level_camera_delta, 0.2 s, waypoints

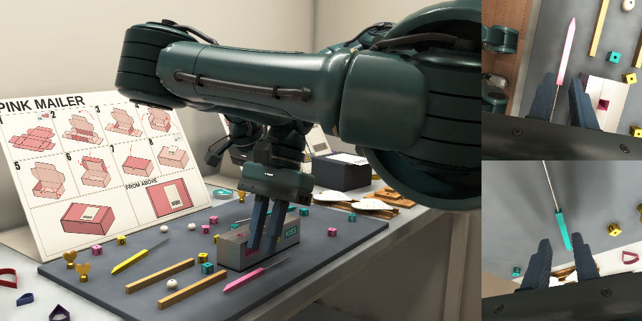R 61 304 1048, 33 91 26, -61 -1 79, 25. L 35 307 772, -22 93 -28, -78 0 63, 19. Base. Camera 370, 0 22 98, 100 -1 0

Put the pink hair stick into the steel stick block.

R500500500500500500500 L495508493493501505500 B500500500
